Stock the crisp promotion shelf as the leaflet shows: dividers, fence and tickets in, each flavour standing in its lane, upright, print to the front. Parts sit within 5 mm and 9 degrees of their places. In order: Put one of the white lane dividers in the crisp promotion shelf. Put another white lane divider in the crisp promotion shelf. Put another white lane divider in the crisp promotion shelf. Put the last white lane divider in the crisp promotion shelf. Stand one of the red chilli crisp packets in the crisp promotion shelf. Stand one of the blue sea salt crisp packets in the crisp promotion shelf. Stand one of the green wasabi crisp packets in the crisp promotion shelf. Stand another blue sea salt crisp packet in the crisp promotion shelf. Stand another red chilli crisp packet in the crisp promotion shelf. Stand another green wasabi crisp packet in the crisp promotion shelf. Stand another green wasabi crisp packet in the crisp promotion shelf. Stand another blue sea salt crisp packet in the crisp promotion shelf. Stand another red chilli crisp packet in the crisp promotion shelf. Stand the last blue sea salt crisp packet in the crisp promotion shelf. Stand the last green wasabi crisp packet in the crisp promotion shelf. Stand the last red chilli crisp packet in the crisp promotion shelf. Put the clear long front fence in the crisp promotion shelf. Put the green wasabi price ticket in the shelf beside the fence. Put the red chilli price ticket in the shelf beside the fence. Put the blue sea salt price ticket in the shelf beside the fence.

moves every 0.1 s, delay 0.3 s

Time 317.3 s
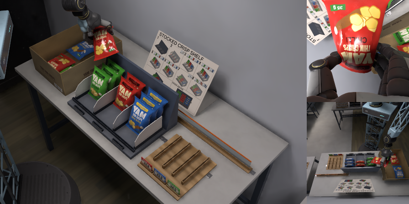C546 R435795664536588532407537501076t500449676i530549678m500549678r470549678e377624635

R514498451521520496500
R514502452522522499500
R514505453523523503500
R513506453524523505500e558531470
R513508453523521506500e559532463
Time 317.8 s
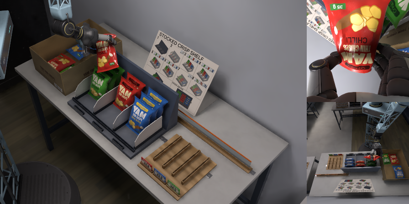C546 R442790636559567546419546536076t500449676i530549678m500549678r470549678e391632632

R513511454522518507500
R512515454521514507500
R511519453519509506500
R510523456517504503500
R507527462514499500500
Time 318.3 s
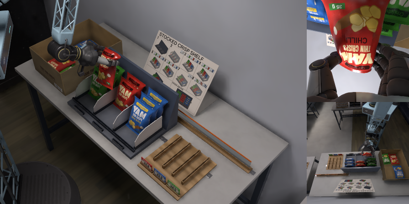C546 R449794610570554547438514577076t500449676i530549678m500549678r470549678e420648615

R505529469511496497500
R503530479508495496500
R502532488504495495500
R504535497502496496500
R506538504
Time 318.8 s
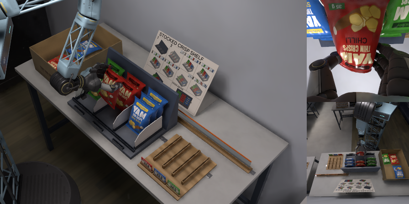C546 R453808590570541558440491579076t500449676i530549678m500549678r470549678e442676593

R506531505e501527495
R504521504
R502512502
R501505501
hold
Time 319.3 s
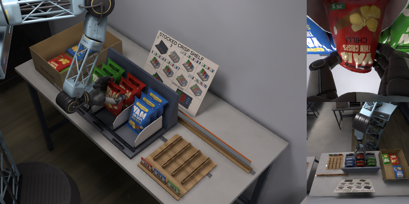C546 R456825590569536563436491576076t500449676i530549678m500549678r470549678e445700589

R500500500
hold
hold
hold
hold
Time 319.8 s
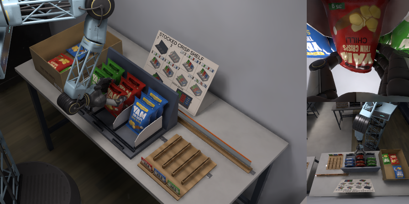C546 R456828590569536563436491576076t500449676i530549678m500549678r470549678e445702589

hold
hold
hold
hold
R503505503
R506511506499499501500
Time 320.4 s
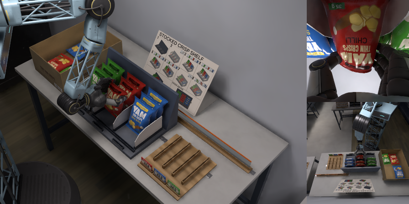C546 R456828590569536562436491576076t500449676i530549678m500549678r470549678e445702589

R506514506
R505513505499500501500
R503508502
R501503500i500499500m500499500
Rt500498500i500502500m500502500r500502500
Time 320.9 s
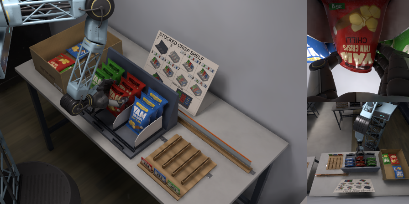C546 R459832592568538563435491576076t500449676i530549678m500549678r470549678e445704589

Rt500493500i500507500m500507500r500507500
R500500500t500490500i500510500m500510500r500510500
Rt500491500i500509500m500509500
Rt500492499i500505500
Rm500502500
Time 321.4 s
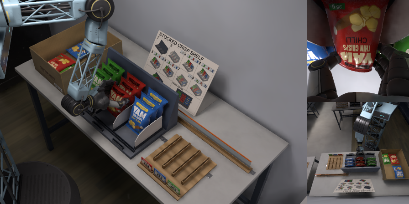C546 R459834593568538562435492576085t500445676i530553678m500553678r470554678e445705590

Rt500499500
Rr500501500
R499498500t500498500i500503500m500503500r500503500
R499496499t500499500i500501500m500501500r500501500
Rt500496500i500504500m500504500r500504500
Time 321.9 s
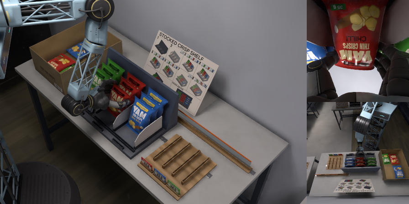C546 R459834593568538562435492576100t500437676i530560678m500560678r470559678e445705590

R499498499t500499500i500501500m500501500r500501500
R499497499t500496500i500504500m500504500r500504500
R500496499t500499500i500501500m500501500r500501500
R500497500t500496500i500504500m500504500r500504500
R499498500t500499500i500501500m500501500r500501500
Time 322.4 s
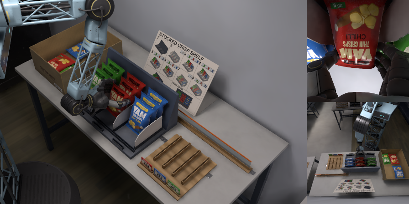C546 R459833593568538562435492576104t500435676i530562678m500563678r470563678e445704590

R499499499t500496500i500504500m500504500r500504500
R499500499t500494500i500506500m500506500r500506500
R499500499t500491500i500509500m500509500r500509500
Rt500490500i500509500m500509500r500509500
Rt500493500
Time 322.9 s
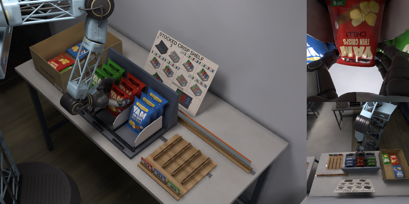C546 R458831592568538562435492576112t500432676i530566678m500567678r470567678e445703590

hold
hold
hold
hold
hold
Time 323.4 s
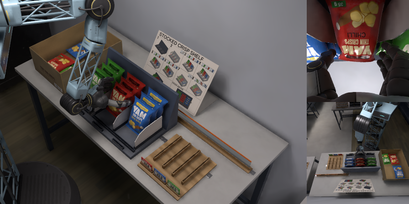C546 R458831592568538562435492576132t500421676i530576679m500576678r470576678e445703590

hold
hold
hold
R495495495
R488489489
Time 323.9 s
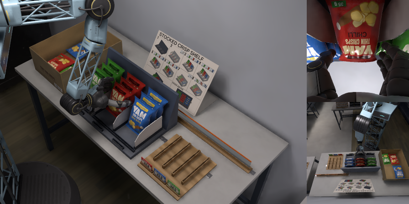C546 R458831592568538562435492576132t500421676i530576679m500576678r470576678e445703590

R481483485
R477480485499499501500
R477480495497499502500
R478481509496499503500t500503500i500500499m500499500r500498500
R474481526494499506500t500506500i500496500m500495500r500495500
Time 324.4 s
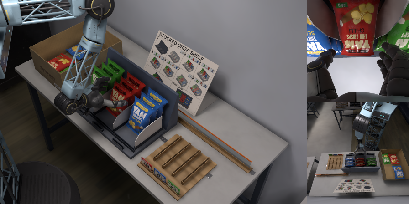C546 R452826587568539562435491576132t500421676i530576679m500576678r470576678e445702589

R470480539491499509500t500509500i500493500m500492500r500491500
R471482548489499510500t500511500i500490500m500490500r500489500
R474485553489499510500i500489500m500489500r500489500e466436539
R477489556489499510500t500506500i500489500m500489500r500489500
R480492558489498511500t500505500i500495500m500495500r500495500
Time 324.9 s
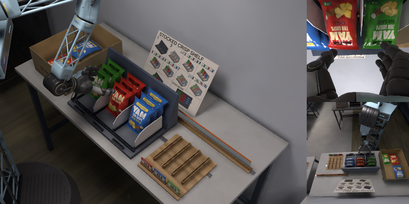C546 R438816599562553558435493576120t500427676i530571678m500570678r470570678e440685601

R481494560490498511500t500506500i500495500m500495500r500495500
R482496561490499511500i500500499m500500499r500499500
R483499561489499511500t500499500i500497500m500497500r500496500
R484501561489498510500t500499500i500499500m500499500r500499500e458465519
R484503561489498510500t500502500i500497500m500498500e461475518
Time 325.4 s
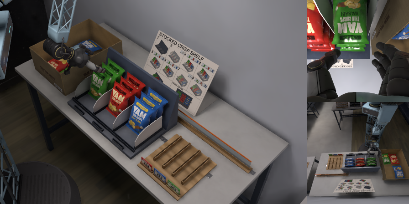C546 R427812627550572548434496575101t500435676i530560678m500560678r470559678e418653621

R484504560489499511500t500502500i500499500m500499500
R483505560489499511500t500505500i500498500m500497500r500498500
R482506560489499511500t500503500i500499500m500499500r500500501
R482507560489499510500i500498500m500499500r500499500
R482507559489499510500t500502500i500499500m500501500r500501500
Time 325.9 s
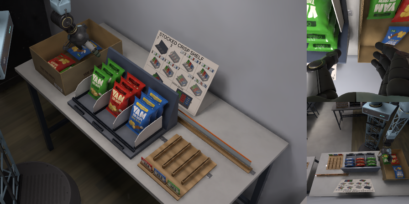C546 R418813660534588533433498574097t500437676i530557678m500557678r470557678e395638633

R481508559489499510500
R482509558490499510500
R483510554491498509500
R485509548492499508500e481536520
R489506536494499506500e488531515
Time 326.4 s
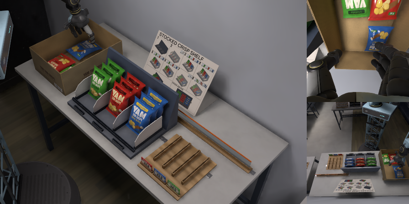C546 R406818697513598513432500573092t500441676i530556678m500556678r470556678e369643650

R493504523496499504500
R498502511
R500500504500500501500
hold
hold
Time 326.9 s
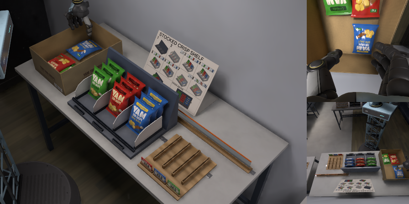C546 R400821717502600501430501572092t500441676i530556678m500557678r470556678e360660659

hold
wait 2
R502507502501500501500i500501500
R504515504502500503500
R507525507504500505500
R510533511505501506500
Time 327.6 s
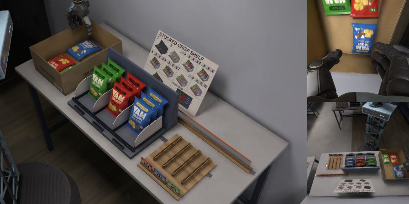C546 R400821718501600501430500572092t500441676i530556678m500557678r470556678e360661660

R512542513506501507500
R513547515507500508500e543552491
R512545514507500508500e537553490
R509539511507500507500e529546489
R503531507505500504500
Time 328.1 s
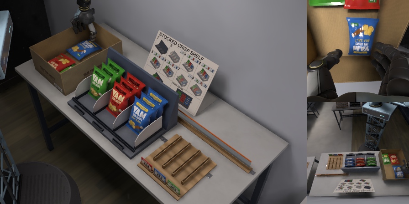C546 R403834722493600506431491572092t500441676i530557678m500557678r470557678e375676658

R499524504
R497518503
R497514503
R498508501
R500502499
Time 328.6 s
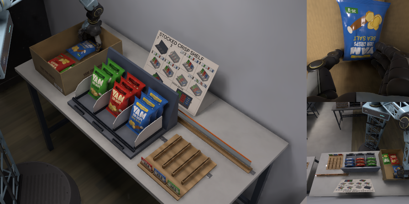C546 R407856728482597515433477570092t500441676i530557678m500557678r470557678e386699654

R504500495
R508500491
R510500490
R509500490
R509500490
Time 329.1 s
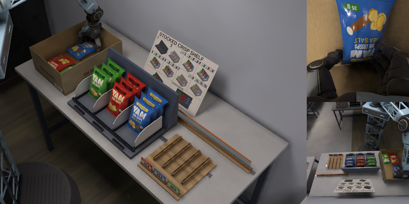C546 R407860728483597515433477570093t500441676i530557678m500557678r470557678e386703654

R509500491i500499501
R506499494
R502499498500500500500t500498500i500500501m500502501r500502500
R500498500502500502500
R500498500503500503500m500502500r500502500
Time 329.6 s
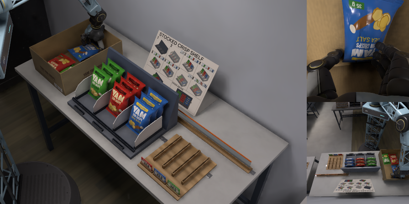C546 R412860724483597516433477570093t500441676i530558678m500557678r470557678e391701652

R501497499504500504500t500496500i500502500m500502500r500503500
R499496500504500504500t500497500
R498497502502500502500t500495500i500505499m500504500r500505500
R498499502500500499500t500498500i500501499m500501500r500502500
R497501502498500498500t500496500i500504500m500504500r500504500
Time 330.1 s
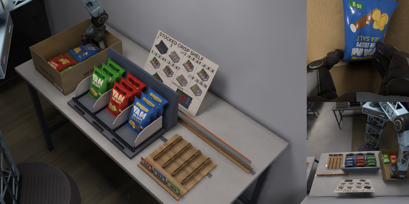C546 R413859723479596519434471569097t500439676i530559679m500560678r470559678e396700648

R498500502498500498500t500499500i500501500m500501500r500501500
R498500502498499498500t500496500i500504500m500504500r500504500
R497500502t500499500i500501500m500501500r500501500
R497501502498500498500t500495500i500504500m500504500r500504500
R497501502498500498500t500498500i500501500m500501500r500501500
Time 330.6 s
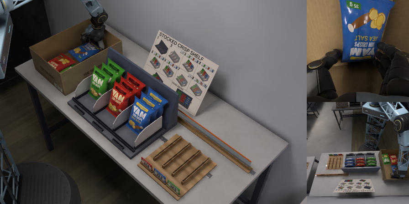C546 R412859724479596519434472569105t500435676i530564678m500563679r470563678e395700649

R497500502498500498500t500495500i500504500m500504500r500504500
R498500501498500498500t500499500i500501500m500501500r500501500
R498500502498499498500t500496500i500504500m500504500r500504500
R497500502t500493500i500507500m500507500r500507500
R498500501499500499500t500490500i500510500m500510500r500510500
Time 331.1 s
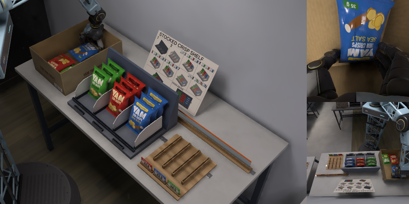C546 R410859725482597516432476570112t500431676i530567678m500566679r470566678e390701652

Rm500507499
Rm500504499
hold
hold
hold
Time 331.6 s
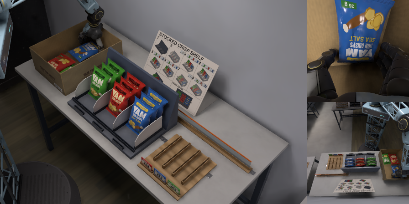C546 R409860726484598513432479570129t500423676i530575679m500575679r470575679e387701654

hold
hold
R500503500498500497500
R499506499495501495500
R497508500494501494500
R497508500494501493500
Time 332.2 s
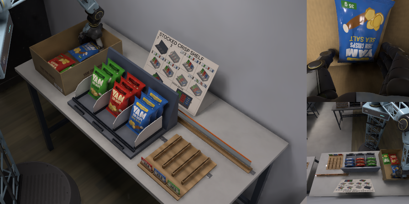C546 R410860726485598513432480570134t500420676i530578679m500577678r470577678e387701654

R498508499494501493500
R498507499495501494500t500502499i500500499m500498500r500499499
R498505500497501497500t500502500i500501500m500499500r500501500
Rt500506501i500499501m500497501r500498501
R499501501500500500500t500510502i500496501m500496501r500496501
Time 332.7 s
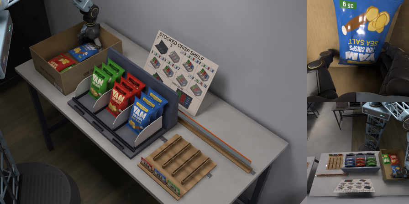C546 R409863726496600502432496573134t500420676i530578679m500577678r470577678e374706659

R498501502t500510502m500496501
hold
R498502501t500507501i500498500m500498500
Rr500497500
R498502501t500506501i500498500m500498500
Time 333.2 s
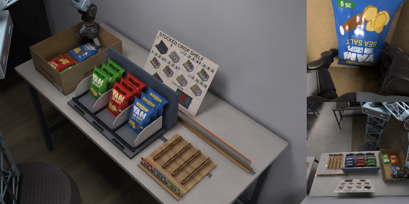C546 R408864726499600500432499573125t500425677i530574679m500573679r470575679e369709661

R498502501t500506500i500498500m500498500r500497500
R498502501t500507500i500498500m500498500r500497500
R498501501i500498500m500498500r500497500
R498501501t500506500i500497500m500497500r500497500
R498501502t500505500r500497500
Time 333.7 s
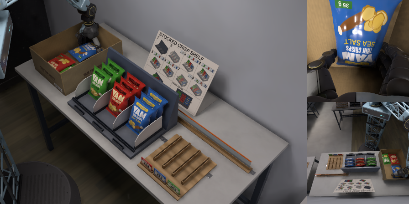C546 R407864727499600500432499573119t500428677i530572679m500570679r470572678e369709661

Rt500505500i500497500m500497500r500497500
R498500502t500505500m500497500r500497500
Rt500505500i500497500m500497500r500497500e497501501
R499499502t500505500i500497500m500497500r500497500
R498499502t500505500i500497500m500497500r500497500
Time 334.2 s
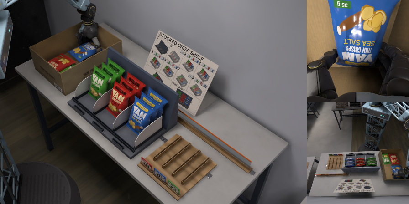C546 R407864727499600500432499573111t500433676i530568679m500567679r470568678e368709661

Rt500505500i500497500m500497500r500497500
R499499501t500505500i500497500m500497500r500497500
Rm500497500r500497500
Rt500504500i500497500m500496500r500497500
Rt500504500i500497500r500497500
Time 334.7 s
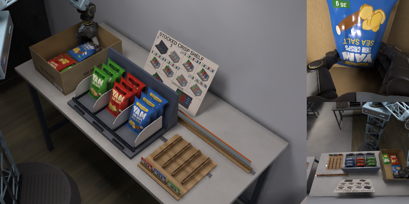C546 R406864728498600500432499573103t500438676i530565679m500564679r470565678e367709661

Rt500504500i500497500m500496500r500496500
Rt500504500i500497500
Rt500504500i500497500m500496500r500496500
Rt500505500i500496500
Rm500497500r500497500
Rt500505500i500496500m500497500r500497500
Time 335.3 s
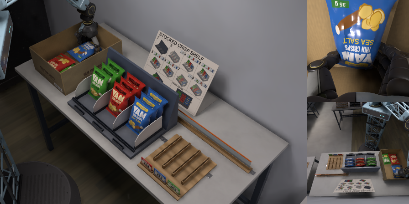C546 R406864728498600500432499573093t500442676i530561679m500559678r470560678e367709661

Rm500496500r500496500
Rt500506500i500495500m500494500r500495500
Rt500506500i500494500r500495500
Rt500507499i500494499m500495499r500495500
Ri500495499m500495499r500495500
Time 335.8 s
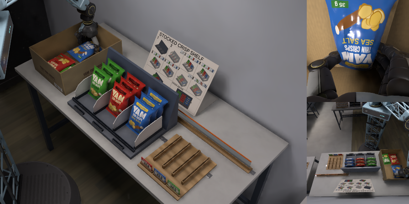C546 R406864728498600500432499573086t500446676i530557679m500556678r470557678e367709661

hold
Ri500496500m500496500r500496500
Rt500502500
Rt500501500
R500498499
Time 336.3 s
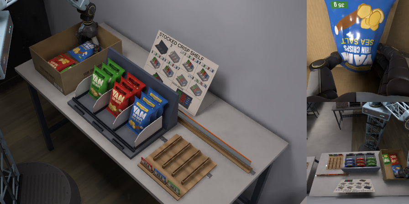C546 R406864728498600500432499573075t500451676i530551678m500550677r470551678e367709661

R500492499
R500484500t500501500
R500474500
R499465500i500499500
R500455500500500499500
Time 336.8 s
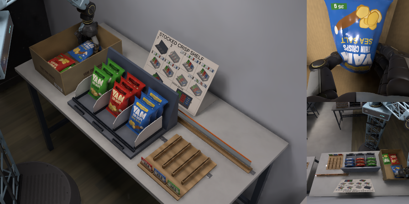C546 R406861728498600500432499573073t500451676i530550678m500548678r470549678e367708662

R500450500t500501500
R499447500e491454500
R500449500
R500455500
R501463500499500499500t500501500
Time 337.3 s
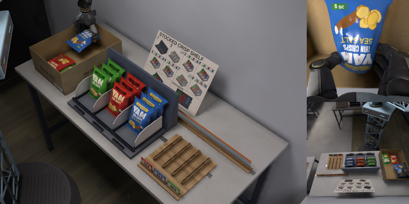C546 R406839728499600501432499573073t500451676i530550678m500548678r470549678e366687662

R500473500
R499483500
R500492500
hold
hold
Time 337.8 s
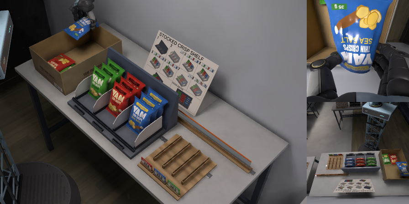C546 R405819728500600501432500573074t500451676i530550678m500548678r470548678e362667661

hold
hold
hold
hold
hold
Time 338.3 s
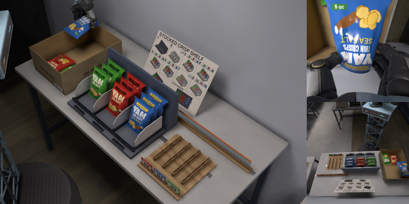C546 R406818728500600500432500573074t500451676i530550678m500548678r470548678e362666661

hold
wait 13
R502494495501500500500
R504488488502500499500
R508483476503500497500
R512480465504500496500e500461487
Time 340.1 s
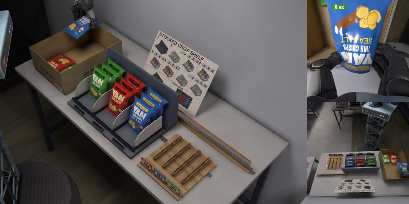C546 R406818728500600501432500573074t500451676i530550678m500548678r470548678e362666661

R516478455505500494500e505455482
R519479448506501493500e512453476
R520482444507501493500e520457473
R520485442507500494500e526463470
R520488442506500493500e533469467
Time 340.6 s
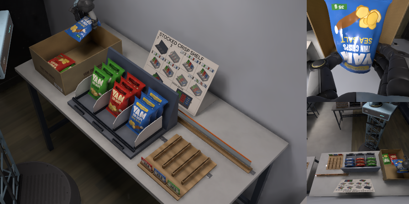C546 R412808711508599509432499573074t500451676i530550678m500548678r470548678e364648654

R520491442506501493500e539475465
R519493444507500493500e541481465
R520495444506500493500e542487464
R519497445506500494500e541492464
R519498445507500494500
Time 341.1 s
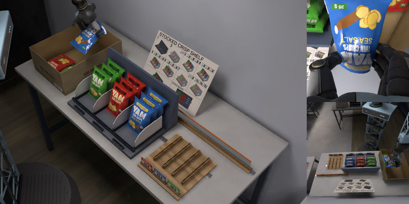C546 R422801683520596521433498574074t500451676i530550678m500548678r470548678e380628636

R519498443507500493500
R519498442507501493500
R519499442508501493500
R520500442508500493500
R520501441507500493500e542517457
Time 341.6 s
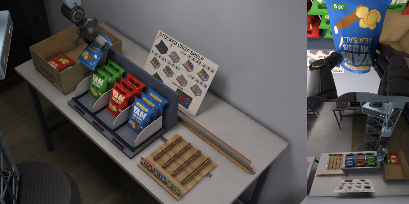C546 R434799649534588533432499574074t500451676i530550678m500548678r470548678e402624616

R520501441507500492500
R520501441508500492500
R520502442508500493500
R521504442508500493500
R522505442508501492500
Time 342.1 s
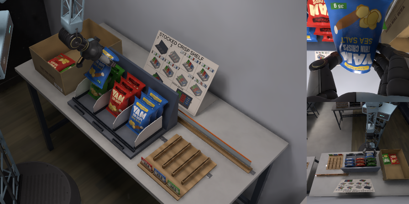C546 R445799617546577545432498574073t500451676i530550678m500548678r470548678e424631594

R522506442508501492500e529533444
R523508443508500492500e526534441
R524512444508500492500e523536442
R524515445508500492500
R524518449507501492500
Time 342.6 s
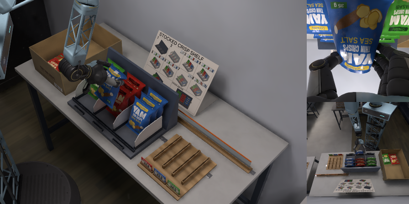C546 R456801585556562554432496574073t500451676i530550678m500548678r470548678e442645566

R523521454507501493500
R519523465505500495500e506536455
R515524477503500496500e503533463
R512528489502501497500e503535480
R511535499e504538494
